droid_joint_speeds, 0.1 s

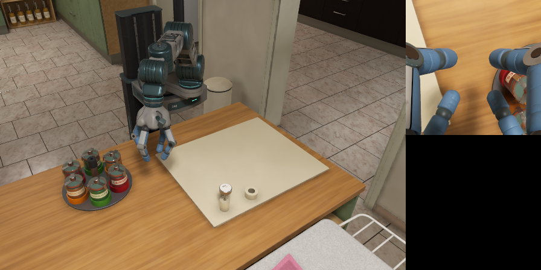R joints -17 62 34 65 1 67 102, 591 -329 168, 17 -18 -97, -84 -54 -5, 58, tips 0 -38 157, 38 0 157, 0 38 158, -38 0 157. Torso joints 581. Base. Camera 1382 -676 847, -67 46 -58, 56 83 0

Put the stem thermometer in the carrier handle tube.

[-0.15, -0.11, 0.01, 0.03, 0.07, -0.18, -0.48, 0.64, 0.000, 0.000, 0.000, 0.000, 0.000, 0.000, 0.000, 0.000, 0.000, 0.000, 0.000, 0.000, 0.000, 0.000, 0.000, 0.00]
